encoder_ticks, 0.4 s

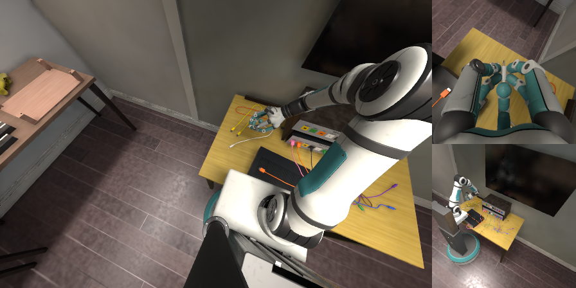R joints -1 25 120 47 66 -9, 442 175 1004, -28 66 -69, 85 -17 -51, 20, tips 0 -22 147, 21 -7 147, 8 8 144, 12 -17 93, -8 -7 144. Torso joints 714. Base. Camera -1 210 1637, 39 16 -91, 37 -93 0
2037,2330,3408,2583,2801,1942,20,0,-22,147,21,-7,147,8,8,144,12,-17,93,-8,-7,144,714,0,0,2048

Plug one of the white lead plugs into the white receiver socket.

2211,2197,3559,2681,2749,1941,5,0,-22,147,21,-7,147,-3,-2,135,12,-17,94,5,2,134,713,0,0,2048
